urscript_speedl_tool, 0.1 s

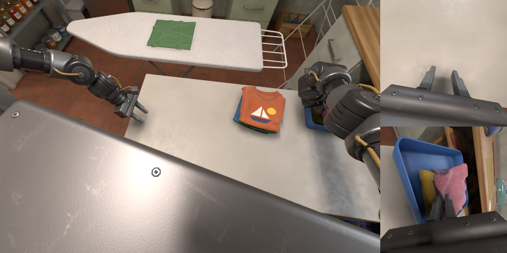R 610 627 406, 76 65 -2, 64 -76 -13, 8. L -208 635 362, 49 86 -11, -21 0 -98, 39. Base. Camera 1479, 0 90 44, 100 0 0

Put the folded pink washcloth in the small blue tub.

speedl(in_tool([0.002, 0.002, -0.013, -0.02, 0.00, 0.00]), a=5) # right
rq_move(199) # right
speedl(in_tool([0.000, 0.000, 0.000, 0.00, 0.00, 0.00]), a=5) # left
rq_move(164) # left
set_base([0.000, 0.000, 0.00])
